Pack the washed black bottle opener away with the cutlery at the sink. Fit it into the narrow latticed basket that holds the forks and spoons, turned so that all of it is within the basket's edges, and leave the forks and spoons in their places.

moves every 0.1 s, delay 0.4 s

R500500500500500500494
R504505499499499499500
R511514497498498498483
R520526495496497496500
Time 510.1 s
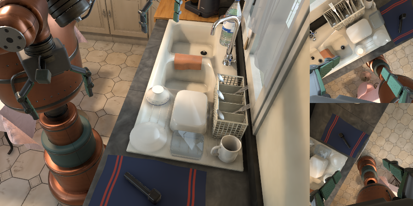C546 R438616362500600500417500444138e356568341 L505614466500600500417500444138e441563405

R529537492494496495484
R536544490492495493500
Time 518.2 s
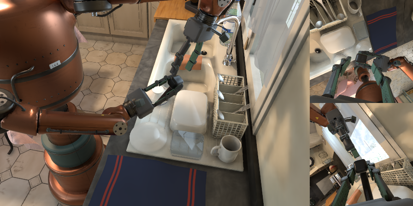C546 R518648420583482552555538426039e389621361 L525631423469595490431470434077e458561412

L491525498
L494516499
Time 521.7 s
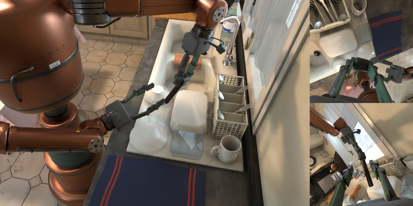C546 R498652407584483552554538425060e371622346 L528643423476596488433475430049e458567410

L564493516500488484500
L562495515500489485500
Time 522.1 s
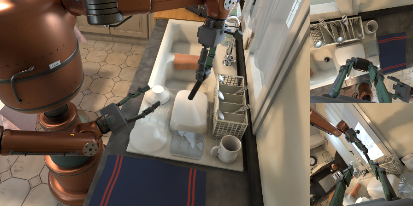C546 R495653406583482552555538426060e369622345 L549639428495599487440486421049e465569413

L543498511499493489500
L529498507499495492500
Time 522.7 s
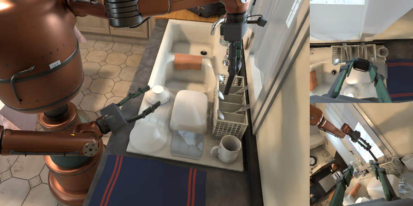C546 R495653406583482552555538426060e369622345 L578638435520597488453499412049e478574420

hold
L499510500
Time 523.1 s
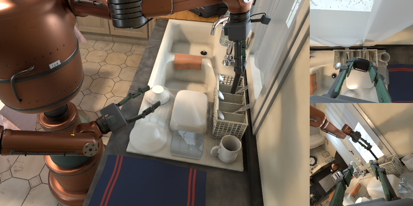C546 R495653406583482553555538426060e369622345 L582637436524596488455500411049e480575421

L501537501
L500541501
L499542500
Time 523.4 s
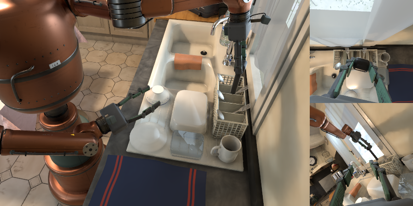C546 R495653406583482553555538426060e369622345 L582638436524596488455500411049e480575421

L498544500
L499545499
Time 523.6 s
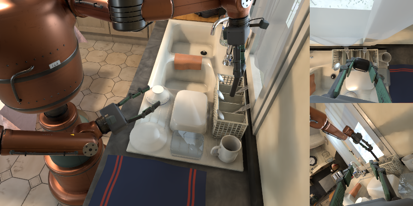C546 R495653406583482553555538426060e369622345 L583643436524596488455500411049e480578420

L499546500
L500545501e503522499
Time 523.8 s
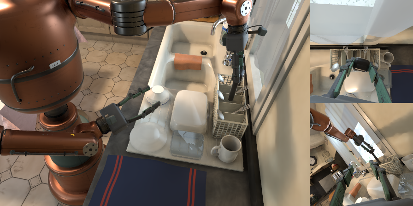C546 R495653406583482553555538426060e369622345 L583650436523597488456500410049e481581420

L499540500
L499532500
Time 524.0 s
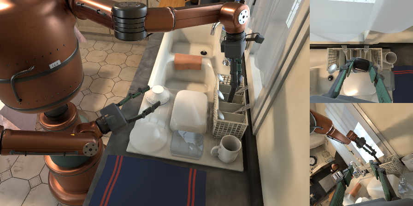C546 R495653406583482553555538426060e369622345 L583657436523597488456500410049e481585419

L499519500
L499509500
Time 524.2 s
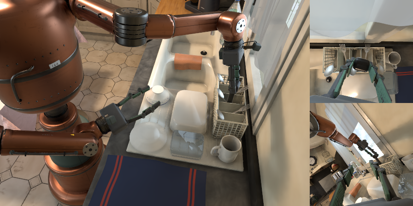C546 R495653406583482552555538426060e369622345 L583665436523597488456500410049e482590419

L499502500
hold
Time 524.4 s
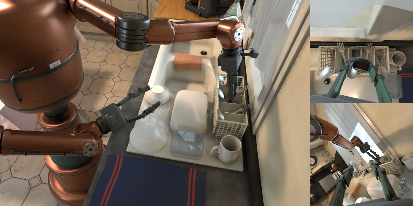C546 R495653406583482552555538426060e369622345 L583673436523597488456499410049e482593419

L499502500500500500500
hold
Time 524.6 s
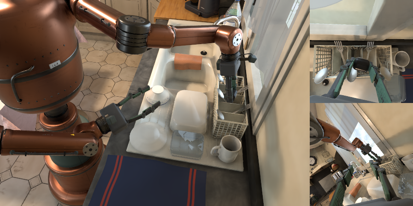C546 R495653406583482553555538426060e369622345 L583677436523597488456500410049e483596419

L499503500500500500521
hold
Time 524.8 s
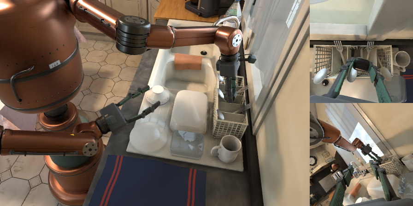C546 R495653406583482553555538426060e369622345 L583677436524596488456500410049e482596419

hold
L500499501
hold
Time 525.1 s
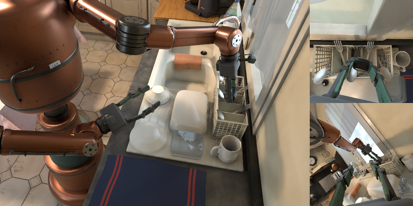C546 R495653406583482553555538426060e369622345 L583677436524596488456500410049e482596419

hold
L499494501
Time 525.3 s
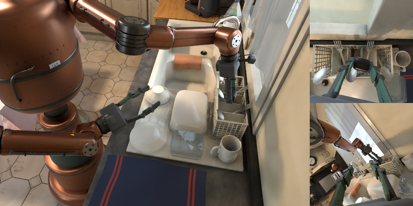C546 R495653406583482553555538426060e369622345 L582678436524596488456500410054e482596419

L497485501
L491472504
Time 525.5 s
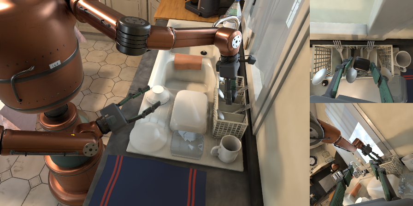C546 R495653406583482553555538426060e369622345 L583678436524596488456500410070e482597419

L484460507
L475455512
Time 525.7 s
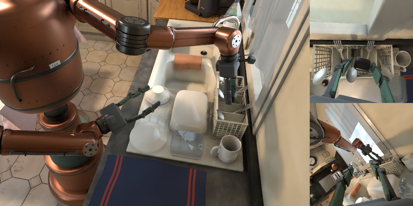C546 R495653406583482553555538426060e369622345 L583678436524596488456500410070e482596419

L467456516
L461461519
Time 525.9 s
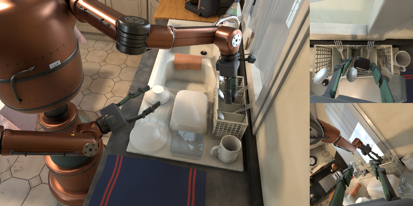C546 R495653406583482553555538426060e369622345 L582677436524596488456500410070e482595419

L459464520
L462469518
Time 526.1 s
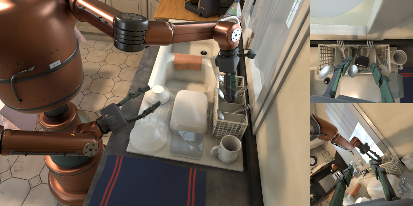C546 R495653406583482553555538426060e369622345 L580671437524596488456500410070e480592418

L469476515
L479484510
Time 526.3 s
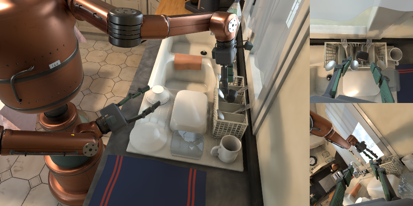C546 R495653406583482553555538426060e369622345 L575663440524596488456500410070e476586416

L489492505
hold
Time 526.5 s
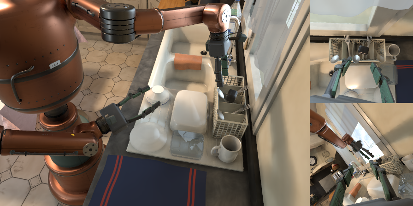C546 R495653406583482553555538426060e369622345 L569657443525596488456500410070e472582413

hold
hold
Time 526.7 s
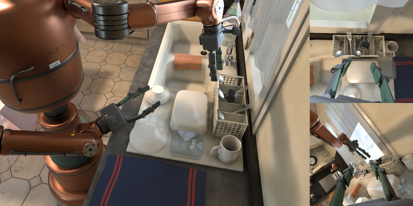C546 R495653406583482553555538426060e369622345 L563652446525596488456500410070e468578412

hold
hold
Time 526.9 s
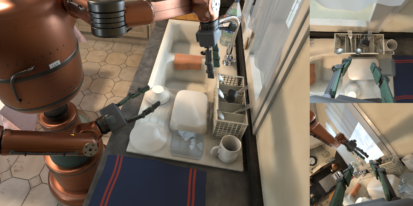C546 R495653406583482553555538426060e369622345 L561650447524596488456500410070e467577411

hold
hold
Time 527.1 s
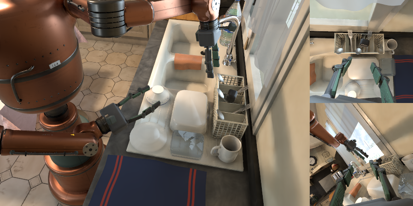C546 R495653406583482553555538426060e369622345 L560650447524596488456500410070e466577411

hold
hold
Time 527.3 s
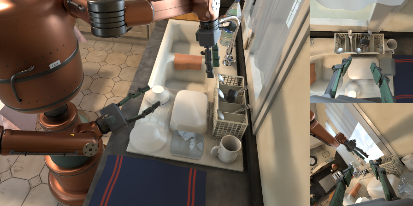C546 R495653406583482553555538426060e369622345 L560650447524596488456500410070e467577411

hold
hold
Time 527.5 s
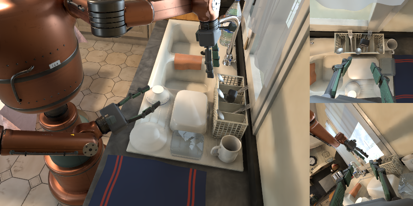C546 R495653406583482553555538426060e369622345 L560650447524596488456500410070e467577411

hold
hold
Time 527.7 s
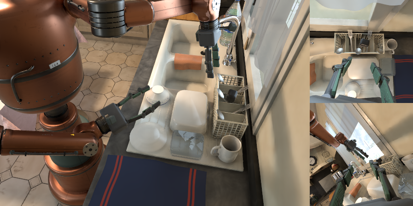C546 R495653406583482553555538426060e369622345 L560650447524596488456500410070e467577411

done
